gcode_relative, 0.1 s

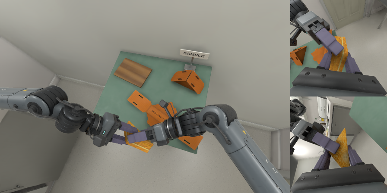R 278 -55 160, -43 84 -32, 36 -17 -92, 55. L 275 -36 164, 3 -71 -70, -83 38 -42, 43. Base. Camera 265 -169 670, 31 23 -92, 30 -94 -14

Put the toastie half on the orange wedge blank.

T1 G91 G1 X0.0 Y0.0 Z0.0 A0.0 B0.0 C0.0 S66.3
T2 G91 G1 X0.0 Y0.0 Z0.0 A-0.1 B-0.2 C-0.1 S40.4
